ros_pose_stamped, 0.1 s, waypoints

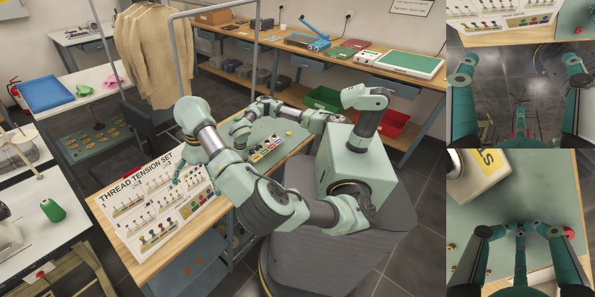R 440 -128 827, 0 0 -100, 2 100 0, 14, tips 0 -15 146, 12 7 146, -14 7 146. L 503 215 1125, 0 0 -100, -9 -100 0, 142, tips 0 82 147, 71 -41 147, -71 -41 147. Base. Camera 306 666 1664, 20 -73 -66, -97 -24 -3
right_pose: {position: {x: 0.4401, y: -0.1284, z: 0.8270}, orientation: {x: -0.010, y: -1.000, z: 0.001, w: 0.001}}
right_gripper: {position: 0.0138}
right_thumb: {thumb_x: 0.0000, thumb_y: -0.0149, thumb_z: 0.1457}
right_index: {index_x: 0.0125, index_y: 0.0070, index_z: 0.1458}
right_middle: {middle_x: -0.0135, middle_y: 0.0074, middle_z: 0.1457}
left_pose: {position: {x: 0.5029, y: 0.2152, z: 1.1248}, orientation: {x: 0.999, y: -0.046, z: -0.001, w: 0.000}}
left_gripper: {position: 0.1421}
left_thumb: {thumb_x: 0.0000, thumb_y: 0.0820, thumb_z: 0.1466}
left_index: {index_x: 0.0711, index_y: -0.0410, index_z: 0.1465}
left_middle: {middle_x: -0.0711, middle_y: -0.0410, middle_z: 0.1465}
base: {forward: 0.0000, left: 0.0000, turn_left: 0.000}

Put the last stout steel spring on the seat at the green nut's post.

right_pose: {position: {x: 0.4398, y: -0.1280, z: 0.8302}, orientation: {x: -0.015, y: -1.000, z: 0.002, w: 0.001}}
right_gripper: {position: 0.0000}
right_thumb: {thumb_x: 0.0000, thumb_y: -0.0063, thumb_z: 0.1416}
right_index: {index_x: 0.0016, index_y: 0.0011, index_z: 0.1396}
right_middle: {middle_x: -0.0017, middle_y: 0.0006, middle_z: 0.1388}
left_pose: {position: {x: 0.5031, y: 0.2153, z: 1.1247}, orientation: {x: 0.999, y: -0.047, z: 0.000, w: 0.001}}
base: {forward: 0.0002, left: 0.0004, turn_left: 0.000}
